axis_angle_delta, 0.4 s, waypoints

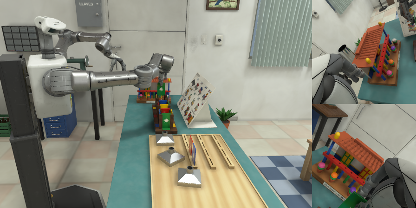R 773 130 196, 2 12 -99, 34 93 12, 0, tips 17 43 134, 26 58 136, 7 57 135, -11 47 60. L 512 333 265, 0 0 -100, -97 -26 0, 104, tips 9 10 133, 25 -112 135, 6 -113 135, -11 -113 131. Base. Camera 37 -1272 649, 42 84 -36, 90 -44 1

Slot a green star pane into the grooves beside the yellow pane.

right position: 0.1 0.1 -4.8; thumb: -0.1 1.5 -0.5; index: -0.2 -0.7 -0.2; middle: -0.1 -0.6 -0.3; ring: 0.0 -0.1 0.0
left position: 0.0 0.0 0.0
base: 0.0 0.0 0.0
